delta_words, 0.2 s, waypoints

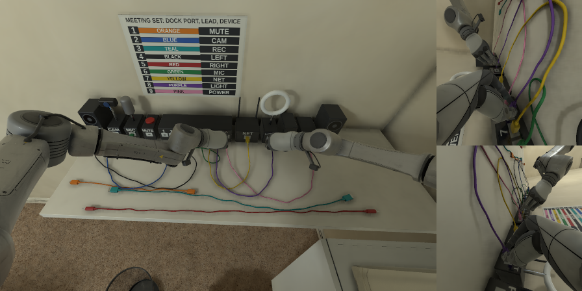R 225 590 554, 3 71 71, -100 0 5, 3, tips 16 38 135, 17 64 137, 7 49 67, -11 47 60. L 0 591 566, 3 71 71, -100 0 4, 3, tips 16 -37 135, 18 -63 136, 7 -49 67, -12 -47 60. Base. Head 0 47. Camera 633, 0 73 68, 100 0 0

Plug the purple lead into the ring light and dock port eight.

R left 1 up 1 close 3t505517495i503482494m500499500r500500501 L right 0 close 3t503484495i502516494m500500500r500501500 B500500500 E500500
